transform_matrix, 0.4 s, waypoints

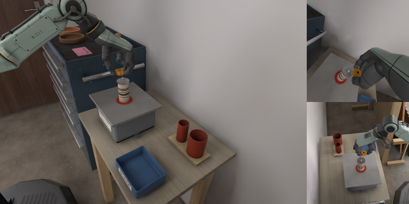R 590 113 282, 0 0 -100, 97 26 0, 26, tips 20 33 148, 31 78 150, 8 78 150, -14 52 68. Camera 588 -554 593, 17 81 -57, 98 -18 3
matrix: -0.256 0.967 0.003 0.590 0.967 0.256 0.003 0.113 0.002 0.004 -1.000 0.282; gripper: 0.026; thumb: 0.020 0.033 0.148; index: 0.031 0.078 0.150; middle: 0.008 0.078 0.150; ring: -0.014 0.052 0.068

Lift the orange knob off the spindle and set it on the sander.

matrix: -0.256 0.967 0.001 0.573 0.967 0.256 0.002 0.067 0.002 0.001 -1.000 0.266; gripper: 0.011; thumb: 0.021 0.050 0.143; index: 0.029 0.068 0.147; middle: 0.007 0.069 0.146; ring: -0.014 0.051 0.068
